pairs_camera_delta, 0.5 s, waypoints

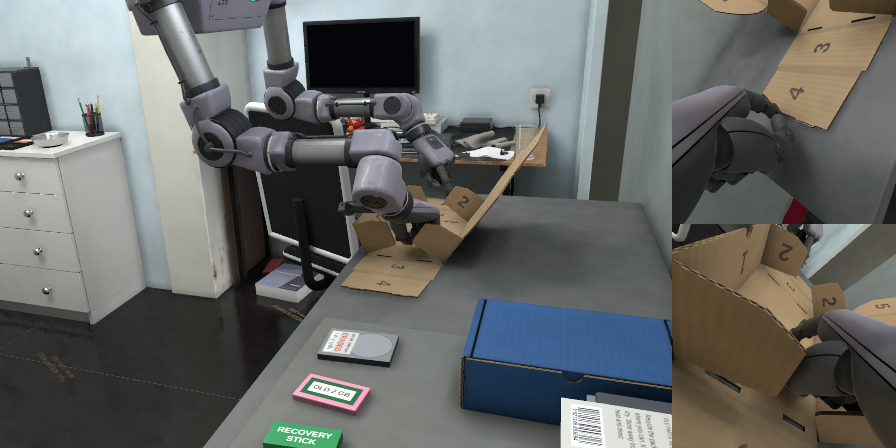R 156 58 1139, 27 88 38, 46 -47 75, 0, tips 33 78 95, 27 111 121, 5 40 64, -11 38 59, -27 36 54. L 249 -83 1494, 11 91 39, -60 -25 76, 0, tips 33 -78 95, 26 -110 121, 5 -40 64, -11 -38 59, -27 -36 54. Base. Camera 1297, -5 -94 -34

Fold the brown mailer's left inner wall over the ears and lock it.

R: position x=+0 y=+1 z=+0 rotation rx=-0.1 ry=+0.0 rz=+0.0 thumb thumb_x=+0 thumb_y=+0 thumb_z=+0 index index_x=+0 index_y=-3 index_z=+1 middle middle_x=+0 middle_y=+0 middle_z=+0 ring ring_x=+0 ring_y=+0 ring_z=+0 little little_x=+0 little_y=+0 little_z=+0 | L: position x=+0 y=+0 z=+0 rotation rx=+0.1 ry=+0.0 rz=+0.1 thumb thumb_x=+0 thumb_y=-1 thumb_z=+0 index index_x=+0 index_y=+3 index_z=+1 middle middle_x=+0 middle_y=+0 middle_z=+0 ring ring_x=+0 ring_y=+0 ring_z=+0 little little_x=+0 little_y=+0 little_z=+0 | base forward=+0 left=-13 turn_left=+0.0
